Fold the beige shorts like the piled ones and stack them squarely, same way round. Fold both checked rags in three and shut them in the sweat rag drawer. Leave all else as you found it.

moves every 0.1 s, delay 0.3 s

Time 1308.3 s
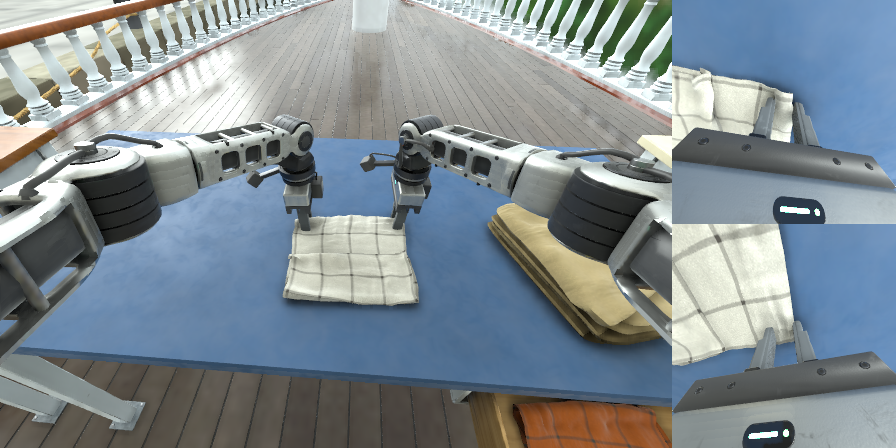C545 R533617367495600502504498600020e566549302 L482617367505600502504498600020e440547307 E502545

R500503501500500500495 L500503500500500500495
hold
hold
hold
R500503500500500500492 L500503501500500500493
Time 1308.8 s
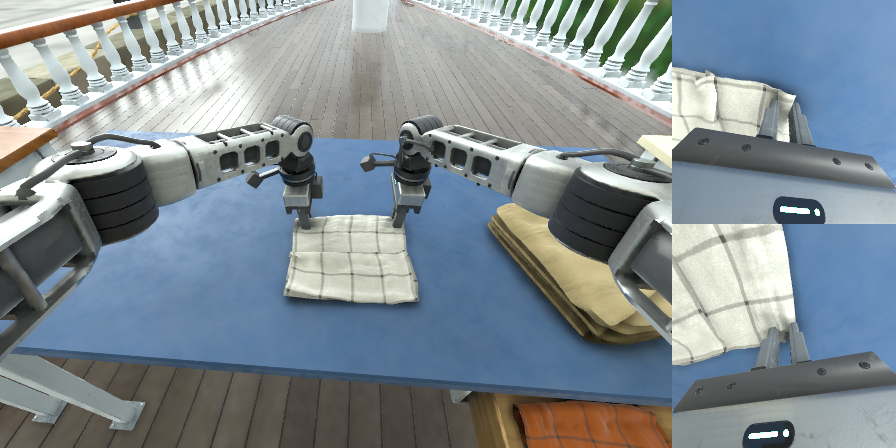C545 R533617367495600502504498600015e567549302 L482617366505600502504498600015e439547307 E502545

R500503500500500500492 L500503501500500500493
R501503500500500500495
hold
hold
L499503500
hold
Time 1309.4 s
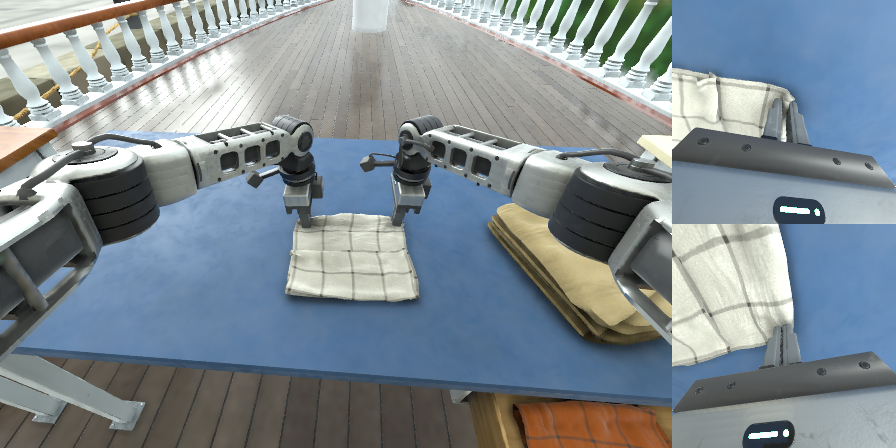C545 R533617367495600502503498600001e567549302 L482617367505600502504498600008e440547307 E502545

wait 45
R501499500 L499499500
R501495500 L499496500
R500490498 L500490498
R500485494 L500486494
R500482489 L499482490e484486501
